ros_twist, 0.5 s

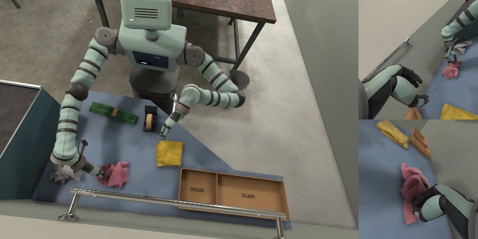R 732 -152 11, 0 0 -100, 46 89 0, 0, tips 14 37 101, 17 48 103, 4 51 103. L 553 142 201, 39 -18 -90, -82 38 -43, 29, tips 12 -18 104, 18 -60 105, 3 -60 105. Base. Camera 809 156 875, -44 5 -90, -12 99 11

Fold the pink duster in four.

right_twist: {linear: {x: 0.001, y: 0.000, z: 0.003}, angular: {x: 0.00, y: 0.00, z: 0.00}}
right_gripper: {position: 0.002}
right_thumb: {thumb_x: -0.003, thumb_y: -0.011, thumb_z: 0.008}
right_index: {index_x: 0.000, index_y: 0.001, index_z: 0.005}
right_middle: {middle_x: 0.000, middle_y: -0.007, middle_z: 0.004}
left_twist: {linear: {x: 0.000, y: 0.000, z: 0.000}, angular: {x: 0.00, y: 0.00, z: 0.00}}
left_gripper: {position: 0.029}
left_thumb: {thumb_x: 0.000, thumb_y: 0.000, thumb_z: 0.000}
left_index: {index_x: 0.000, index_y: 0.000, index_z: 0.000}
left_middle: {middle_x: 0.000, middle_y: 0.000, middle_z: 0.000}
cmd_vel: {linear: {x: 0.000, y: 0.000}, angular: {z: 0.000}}
